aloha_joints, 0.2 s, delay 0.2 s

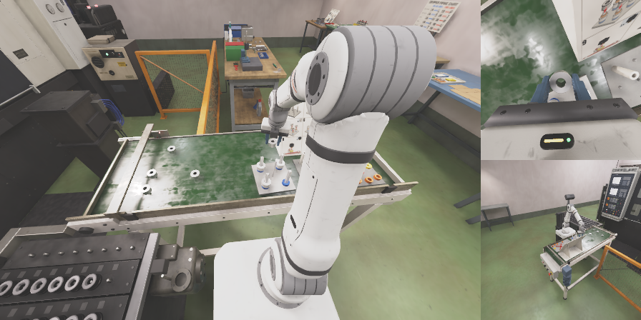R joints 6 13 114 -4 43 17, 536 -60 107, 16 -6 -99, -35 -94 0, 40. Torso joints 517. Base. Head -6 48. Camera 2 142 597, 66 -7 -74, -10 -100 0
[0.103, 0.221, 1.997, -0.069, 0.758, 0.300, 0.36, 0.517, 0.000, 0.000, 0.000, -0.099, 0.839]

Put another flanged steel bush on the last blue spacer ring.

[0.190, -0.009, 2.131, 0.016, 0.852, -0.100, 0.28, 0.517, 0.000, 0.000, 0.000, -0.099, 0.839]
